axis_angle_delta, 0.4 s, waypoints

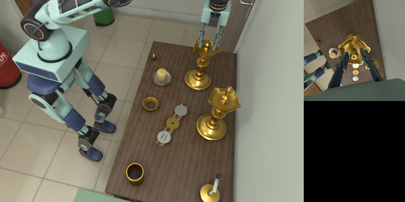R 650 239 256, 1 1 -100, 100 5 1, 44. Base. Camera 676 -526 932, -19 51 -84, 94 34 -1

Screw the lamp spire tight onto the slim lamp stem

position: 0.1 0.0 -0.1; rotation: -0.01 0.00 1.00 50.6
base: 0.0 0.0 0.0
